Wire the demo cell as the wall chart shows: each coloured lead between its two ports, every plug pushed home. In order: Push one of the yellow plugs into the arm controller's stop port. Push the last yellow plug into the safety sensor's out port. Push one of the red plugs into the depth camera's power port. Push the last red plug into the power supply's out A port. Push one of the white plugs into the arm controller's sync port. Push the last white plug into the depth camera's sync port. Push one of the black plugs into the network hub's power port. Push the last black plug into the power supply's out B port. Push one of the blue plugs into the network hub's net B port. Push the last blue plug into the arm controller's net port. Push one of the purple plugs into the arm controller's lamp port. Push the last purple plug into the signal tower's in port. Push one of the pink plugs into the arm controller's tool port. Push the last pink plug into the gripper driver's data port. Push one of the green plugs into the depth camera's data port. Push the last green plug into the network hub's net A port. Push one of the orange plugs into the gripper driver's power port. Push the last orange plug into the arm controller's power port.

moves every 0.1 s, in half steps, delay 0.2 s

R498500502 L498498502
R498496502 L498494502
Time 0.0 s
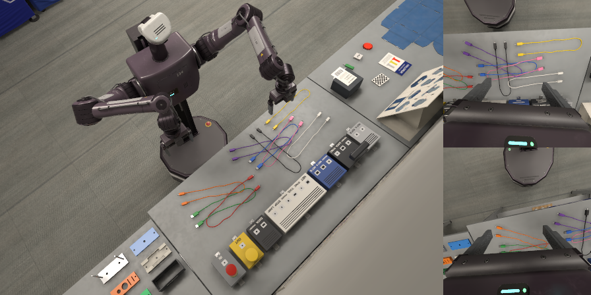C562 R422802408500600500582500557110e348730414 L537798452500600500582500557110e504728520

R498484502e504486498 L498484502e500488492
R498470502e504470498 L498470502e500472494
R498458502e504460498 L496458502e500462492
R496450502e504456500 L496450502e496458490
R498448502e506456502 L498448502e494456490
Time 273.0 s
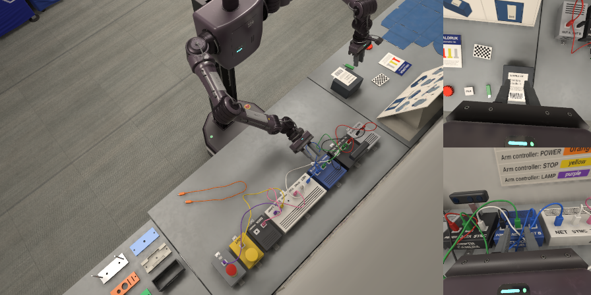C562 R577842408565536433429500430029e474762428 L639812520517597482426500433029e599748600

R396478497515484525500
R387486473517484527500e368466492
R382492459519484527500e366476508
R380492453517484527500e379470517
R380494451517484529500
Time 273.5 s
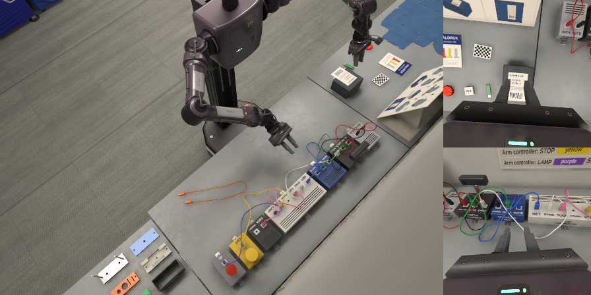C562 R550835413563559450439498420029e443750421 L639812520517597482426500433029e599747600

R380496451517484531500
R378500450517484531497
R380502451517484533500
R380504451515484533500
R380506449513484533500
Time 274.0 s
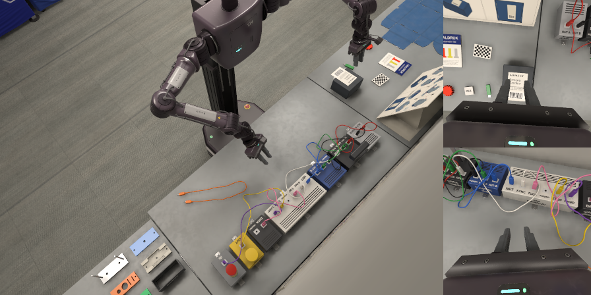C562 R517833400551581470454497411029e413745429 L639811520517597482426500433029e599748600

R380510451512484535500
R380512453512484537500
R382514453510484537500
R382518453508484536500
R382520453508484538500
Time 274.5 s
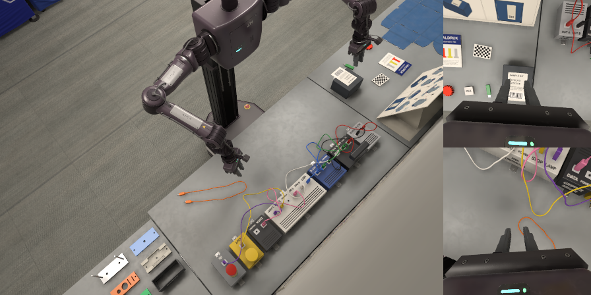C562 R485836387526596488470496405026e406744432 L639811520517597482426500433029e599748600

R382524453508482538500
R382526453506482538500
R382526453504482538500
R384526455504482540500
R388524457504482538500
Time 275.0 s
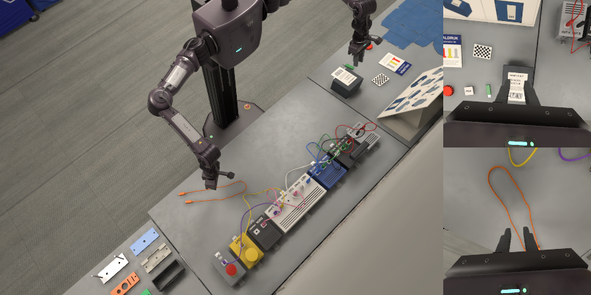C562 R453842375494600497488497401026e414743428 L639811520517597482426500433029e599748600

R396522459504484534500
R421516468503488526500
R453510480501492516500
R476506491500496508500
R492504500
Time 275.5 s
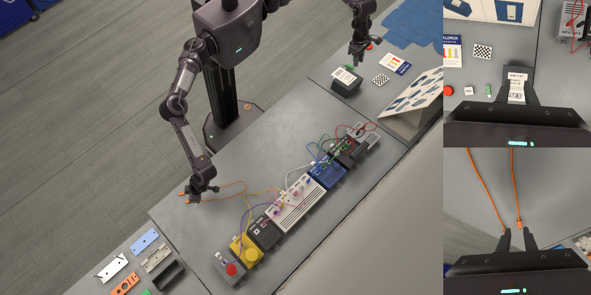C562 R425849364463593499504500400026e427747423 L639811520517597482426500433029e599748600

R498500502498500502500
hold
hold
hold
hold
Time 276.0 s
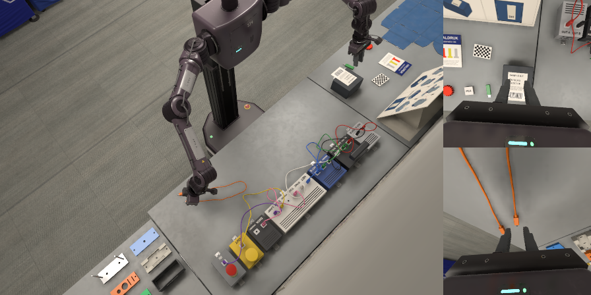C562 R423851362460591498505500400026e429748423 L639811520517597482426500433029e599748600

hold
R502498504
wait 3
R498510504
R498522504
R498532504
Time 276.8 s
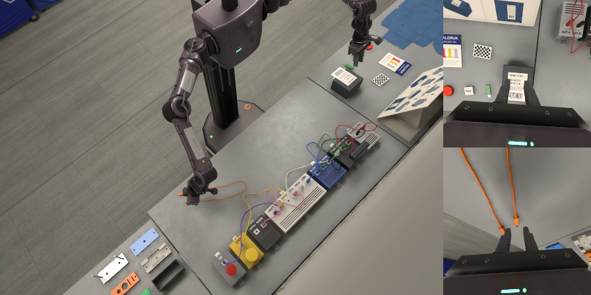C562 R423851362460591498505500400026e429748423 L639811520517597482426500433029e599748600

R500538504e518534499
R500532504498502500500e512534501
R498520504498502500474e508526500
R498508504500500500500
hold
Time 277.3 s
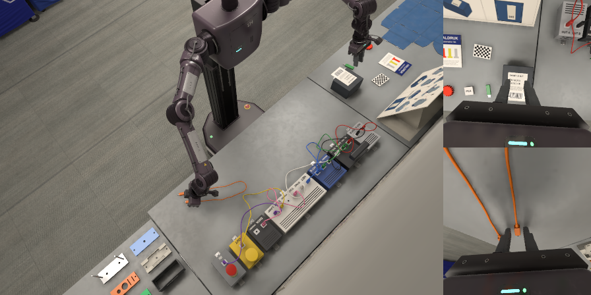C562 R423859363459591498505500400026e431754423 L639811520517597482426500433029e599748600

hold
hold
hold
R500494502
R500476502500504494500
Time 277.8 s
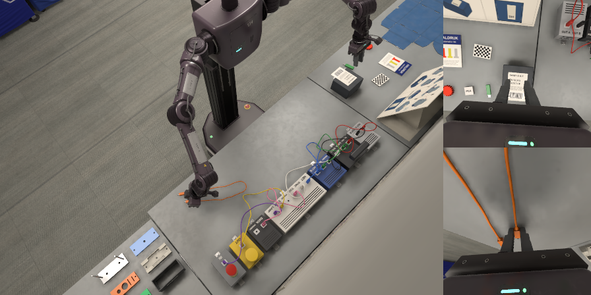C562 R423861363459591498504500400012e431756423 L639811520517597482426500433029e599748600

R502456500501508486500
R520442491497512476500
R543438480495518468500
R567446469496522462500
R586458462494524458500
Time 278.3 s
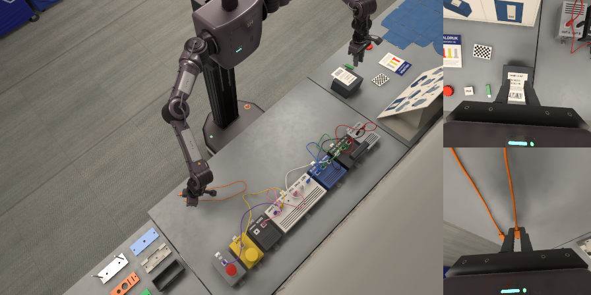C562 R425853362469595499499499400012e425751424 L639811520517597482426500433029e599748600

R592464460490524456500
R590464462488524455500
R586464464486524455500
R586468464484524457500
R586470464484524457500
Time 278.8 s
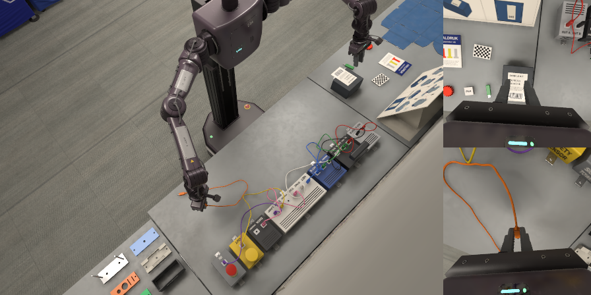C562 R447841351508600495476497403012e424749424 L639812519517597482426500433029e599748600

R588472464482524457500
R586476464480524459500
R586476464478524459500
R586478466476524459500
R584482468476524459500
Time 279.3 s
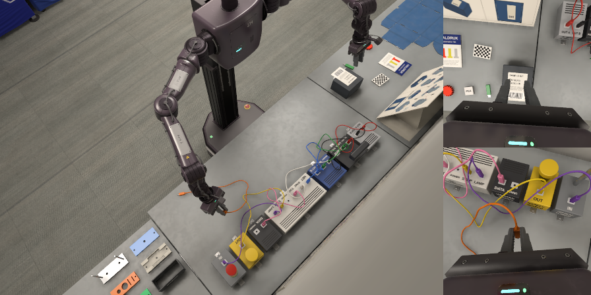C562 R471833340542587474453496412012e416752427 L639811520517597482426500433029e599748600

R582490468476524461500
R578500467474522465500
R568516465475520469500
R552532462477520473500e561556489
R535542472483516481500
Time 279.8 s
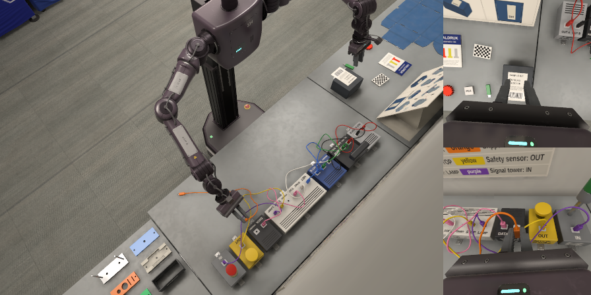C562 R494830330560559446434499425012e416760428 L639811520517597482426500433029e599748600

R519542485488510489500
R506532496492504496500
R500520502
R498510504500500500500
R500504502
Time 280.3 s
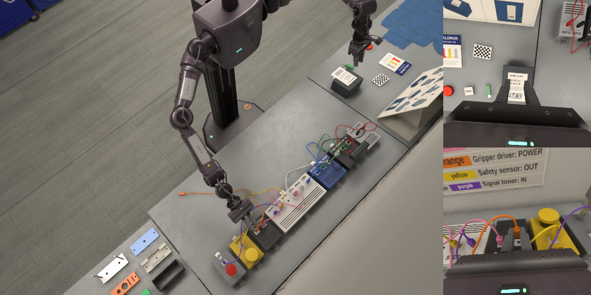C562 R503840323561541432426500433012e428772427 L639811520517597482426500433029e599748600

hold
hold
hold
hold
R496504504
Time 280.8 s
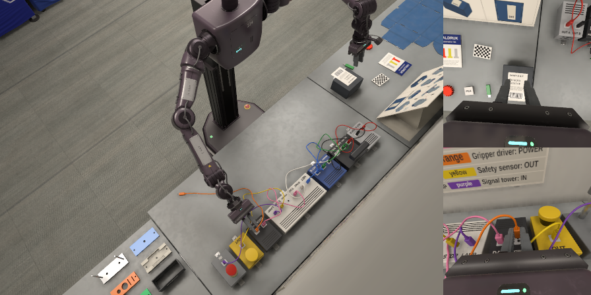C562 R503842323561541432426500433012e429773428 L639811520517597482426500433029e599748600

R496512504
R498518502500500498500
R500520502
R498522504
R500524504
R500526504
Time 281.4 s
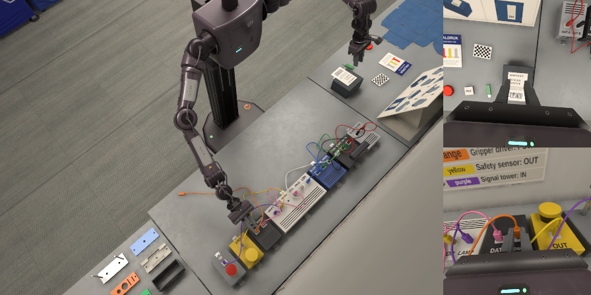C562 R503845323562540432426501433012e432776428 L639811520517597482426500433029e599748600

hold
R498512504
R498506504
hold
R500504504502500502500
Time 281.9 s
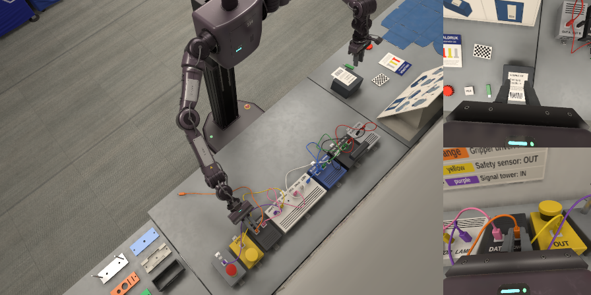C562 R503846323562539432426501433012e433777429 L639812520517597482426500433029e599748599

hold
hold
R498504504502500500514
hold
hold
hold
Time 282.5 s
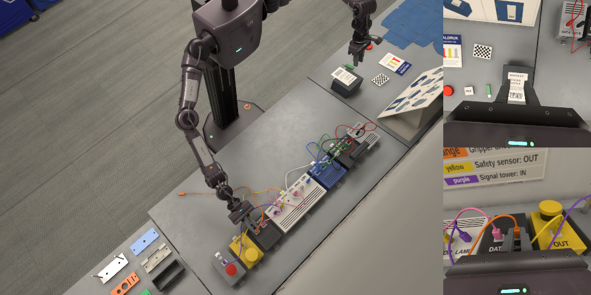C562 R503846323561540432425501433012e433777428 L639811520517597482426500433029e599748600

R498496504
R489486512502498502500
R479476523504496504500
R462464536506494508500
R448458548509490512500
